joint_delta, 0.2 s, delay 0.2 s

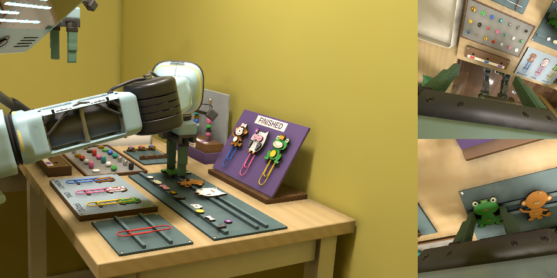R joints 140 12 -97 68 -77 91 -119, 618 -58 14, 0 0 -100, -10 -99 0, 49. L joints 168 38 -84 96 128 -115 68, 426 193 264, 0 0 -100, 0 -100 0, 110. Torso joints 236. Base. Camera -38 -1115 346, 57 80 -20, 82 -57 5

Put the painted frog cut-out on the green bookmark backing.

R519552510588509510538495 L500499500500500500501500 B500500500
